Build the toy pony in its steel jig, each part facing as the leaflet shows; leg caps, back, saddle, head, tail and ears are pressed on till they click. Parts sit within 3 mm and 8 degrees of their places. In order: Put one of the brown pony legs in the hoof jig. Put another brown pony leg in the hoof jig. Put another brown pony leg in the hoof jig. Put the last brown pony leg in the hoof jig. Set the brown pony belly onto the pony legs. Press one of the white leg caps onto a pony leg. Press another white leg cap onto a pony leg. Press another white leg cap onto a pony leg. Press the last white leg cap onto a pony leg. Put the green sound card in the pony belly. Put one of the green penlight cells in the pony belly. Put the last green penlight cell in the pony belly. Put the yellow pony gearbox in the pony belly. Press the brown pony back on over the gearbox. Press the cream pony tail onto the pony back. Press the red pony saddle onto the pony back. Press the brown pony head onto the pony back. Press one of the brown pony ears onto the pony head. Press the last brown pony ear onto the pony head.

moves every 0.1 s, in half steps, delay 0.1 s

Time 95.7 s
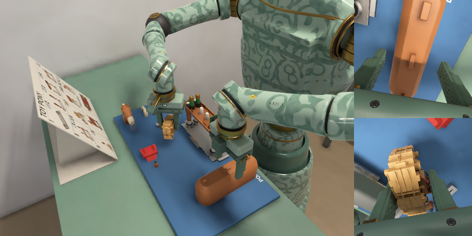C540 R484650410500600501402500521041e478588482 L528641359501600501552501414074e584567319

R502466500500540500500
R502466500500540500500
R502466502500540500500
R504464501500540500500
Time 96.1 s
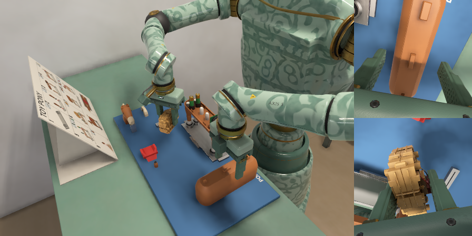C540 R485642410500600501415500552041e478585482 L528641359501600501552501414074e584567319

R504466501500540500500
R506466499500540500500
R506466499500540500500
R506466499500538500500
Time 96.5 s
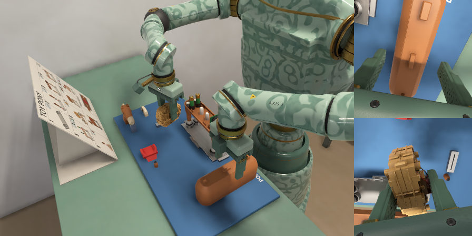C540 R486635410500600500433500575041e478583482 L528641359501600501552501414074e584567319

R506466501500538500500
R508466501502540500500
R510466500500540500500e501496492
R512468500500540500500e501498494
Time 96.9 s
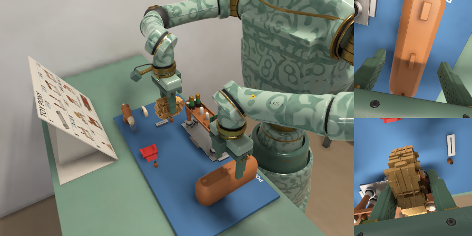C540 R487628410500600501458499591041e478581481 L528641359501600501552501414074e584567319

R512468500500540500500e501496494
R514468498500540500500
R516470499500540500500
R520472499500538500500
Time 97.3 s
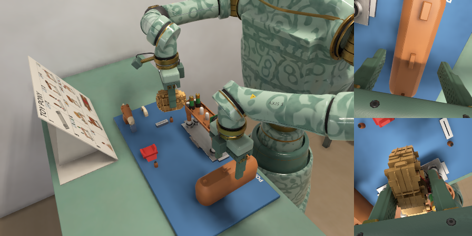C540 R489622410500600501482499598041e478581480 L528641359501600501552501414074e584567318

R522472498500538500500
R524476498500540500500e502486489
R526480500500540500500e502486489
R530484499500540498500e502490489
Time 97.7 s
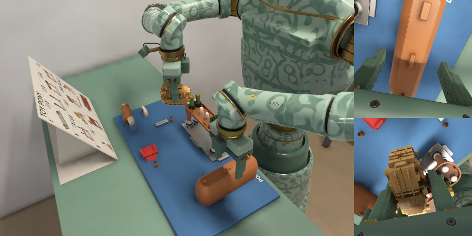C540 R494616409499600501515500599041e478578477 L528641359501600501552501414074e584567319

R534488498500540498500e502492489
R534494498500540500500
R534498498502540500500
R534500498500540500500e504502485
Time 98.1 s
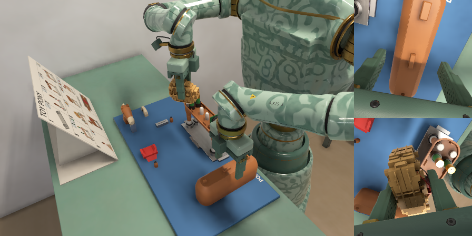C540 R501615409500600501543499590041e479578475 L528641359501600501552501414074e584567319

R534502498500540500500e504500487
R534502498500538500500e504504487
R534504498500540498500e504502487
R534508498500540498500
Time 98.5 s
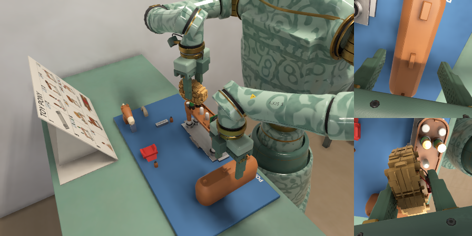C540 R508616408500600501567500574041e480578472 L528641359501600501552501414074e584567319

R532510499500540500500
R528514499500538500500e506516487
R522518498500534500500e505510491
R514520500500524500500e503512495
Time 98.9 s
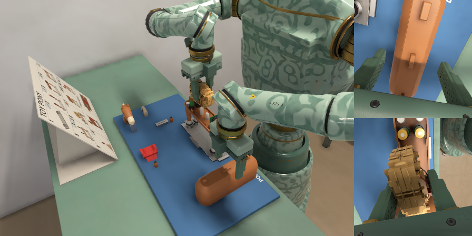C540 R514618408500600501583500555041e481580470 L528641359501600501552501414074e584567318

R508520501500514500500e502514500
hold
hold
hold
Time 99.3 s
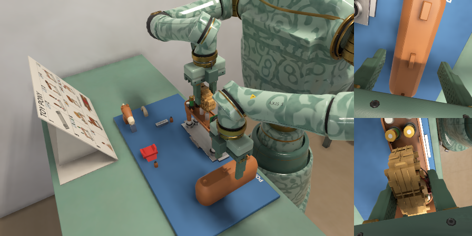C540 R515622408500600501588500547041e481583469 L528641359501600501552501414074e584567319

R500512502500502498500
R498524502
R500526502
R500518500
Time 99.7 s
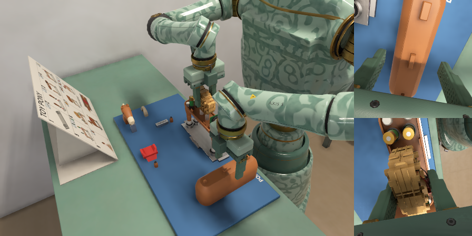C540 R515626408501600501588499547041e481586470 L528641359501600501552501414074e584567319

R502516500
R500516500
R500516500
R500516500
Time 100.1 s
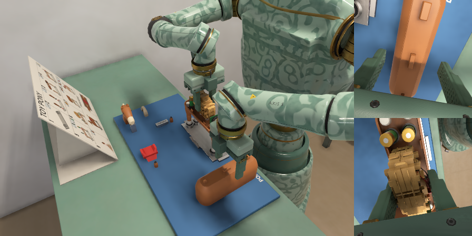C540 R515629408501600501588499547041e482588470 L528641359501600501552501414074e584567319

R502516502
R502514502
R500508502
R500502500
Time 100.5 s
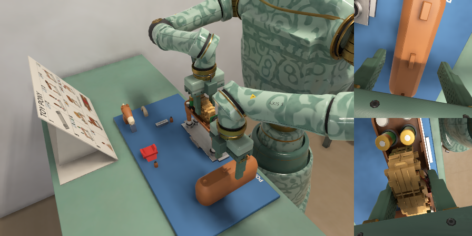C540 R515632408501600501588499547041e482590471 L528641359501600501552501414074e584567319

hold
hold
L500516502
R500500502 L500534502
L500552502
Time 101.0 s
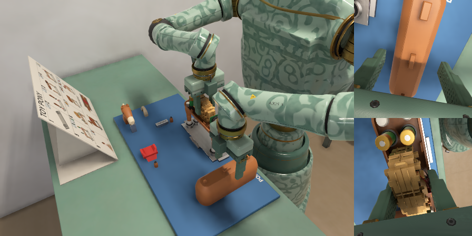C540 R515632408501600501588499547041e482590471 L528644360501600501552501414074e583569319

L498560500
R502500500 L500552500
L500536500
L500518500
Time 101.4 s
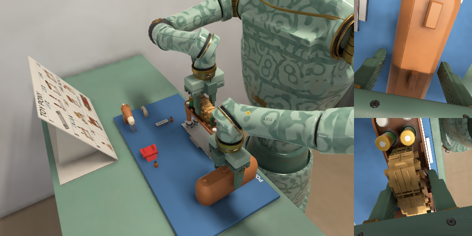C540 R515632408501600501588499547041e482590471 L528655360501600501552500414074e581575319

hold
hold
R500500500500500500514 L502498502500500500460
R500500500500500500507 L502498502500500500460
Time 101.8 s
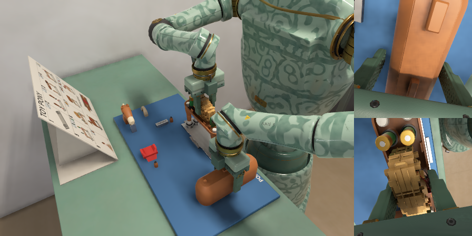C540 R515632408501600501588499547041e482590471 L527656359501600501552500414074e581576319

L500498500500500500460
L500498500500500500490
R502496502 L500496502500500500490
R502480502 L502484502500500500490
